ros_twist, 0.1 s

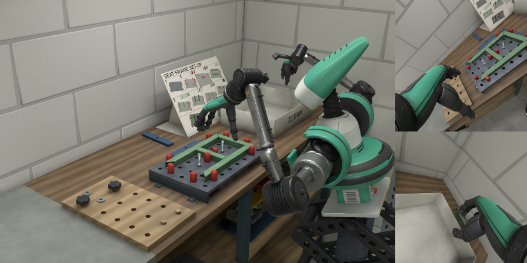R 465 -552 176, 13 -18 -97, 50 -84 22, 40, tips 15 20 125, 23 75 126, 7 74 126, -10 40 66, -22 39 60. L 359 382 270, 0 0 -100, -97 24 0, 96, tips 15 12 123, 21 -106 124, 4 -106 125, -13 -107 122, -28 -104 102. Base. Camera -186 1499 804, 45 -80 -40, -87 -49 1

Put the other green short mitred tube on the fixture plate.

right_twist: {linear: {x: -0.013, y: -0.104, z: -0.005}, angular: {x: 0.04, y: 0.01, z: -0.43}}
right_gripper: {position: 0.040}
right_thumb: {thumb_x: 0.000, thumb_y: 0.000, thumb_z: 0.000}
right_index: {index_x: 0.000, index_y: 0.000, index_z: 0.000}
right_middle: {middle_x: 0.000, middle_y: 0.000, middle_z: 0.000}
right_ring: {ring_x: 0.000, ring_y: 0.000, ring_z: 0.000}
right_little: {little_x: 0.000, little_y: 0.000, little_z: 0.000}
left_twist: {linear: {x: 0.000, y: 0.000, z: 0.000}, angular: {x: 0.00, y: 0.00, z: 0.00}}
left_gripper: {position: 0.096}
left_thumb: {thumb_x: 0.000, thumb_y: 0.000, thumb_z: 0.000}
left_index: {index_x: 0.000, index_y: 0.000, index_z: 0.000}
left_middle: {middle_x: 0.000, middle_y: 0.000, middle_z: 0.000}
left_ring: {ring_x: 0.000, ring_y: 0.000, ring_z: 0.000}
left_little: {little_x: 0.000, little_y: 0.000, little_z: 0.000}
cmd_vel: {linear: {x: 0.000, y: 0.000}, angular: {z: 0.00}}
